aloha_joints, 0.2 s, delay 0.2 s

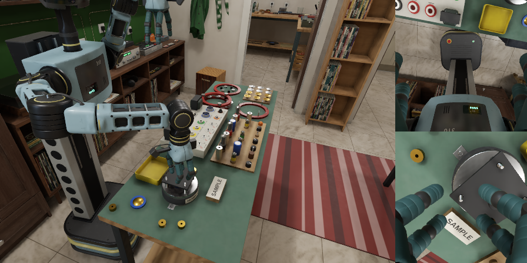R joints 102 46 -107 77 -80 85 82, 557 -290 151, -1 0 -100, -61 79 0, 33, tips 19 -25 131, 19 25 131, -19 25 131, -19 -24 131. L joints 154 -6 -128 47 -18 111 -46, 412 0 510, 0 0 -100, 0 -100 0, 112, tips 19 66 131, 19 -66 131, -19 -66 131, -19 66 131. Torso joints 675. Base. Camera 702 -811 680, -14 82 -56, 98 19 3
[2.685, -0.107, -2.226, 0.817, -0.321, 1.938, -0.805, 1.00, 0.019, 0.066, 0.131, 0.019, -0.066, 0.131, -0.019, -0.066, 0.131, -0.019, 0.066, 0.131, 1.783, 0.795, -1.863, 1.343, -1.397, 1.475, 1.428, 0.30, 0.019, -0.025, 0.131, 0.019, 0.025, 0.131, -0.019, 0.025, 0.131, -0.019, -0.024, 0.131, 0.675, 0.000, 0.000, 0.000]

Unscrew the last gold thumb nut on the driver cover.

[2.685, -0.107, -2.226, 0.817, -0.321, 1.938, -0.804, 1.00, 0.019, 0.066, 0.131, 0.019, -0.066, 0.131, -0.019, -0.066, 0.131, -0.019, 0.066, 0.131, 1.735, 0.550, -1.880, 1.118, -1.351, 1.436, 2.465, 0.30, 0.019, -0.025, 0.131, 0.019, 0.025, 0.131, -0.019, 0.025, 0.131, -0.019, -0.024, 0.131, 0.675, 0.000, 0.000, 0.000]
